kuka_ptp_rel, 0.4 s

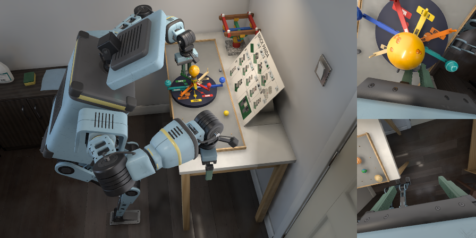R joints 12 124 32 103 123 -91 28, 445 -400 321, 0 0 -100, 0 -100 0, 110. L joints 117 60 -85 117 -90 92 -19, 459 286 124, 0 -1 -100, -97 -25 0, 18. Torso joints 356. Base. Camera 309 -994 1299, 5 63 -77, 99 -11 -3

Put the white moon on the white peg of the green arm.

L: PTP_REL {A1 -0.24, A2 0.02, A3 -0.10, A4 0.01, A5 -0.24, A6 -0.22, A7 -0.01}
L: GRIP(15.0)
